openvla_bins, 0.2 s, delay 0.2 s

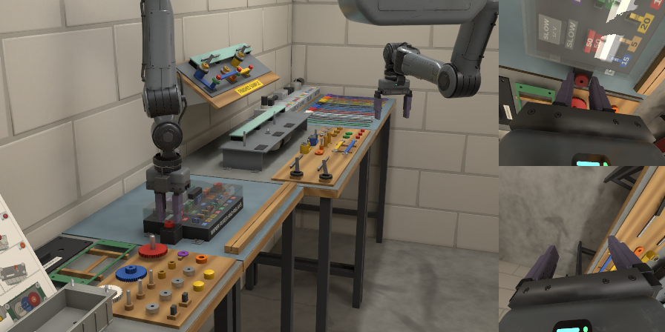R 488 -175 2079, 0 96 29, -98 6 -20, 94. L -193 123 1474, -1 95 30, 97 8 -24, 30. Base. Camera 610, 0 -96 -29

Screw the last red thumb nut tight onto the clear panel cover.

128 128 128 128 128 128 255 139 94 113 128 128 129 193 128 128 128
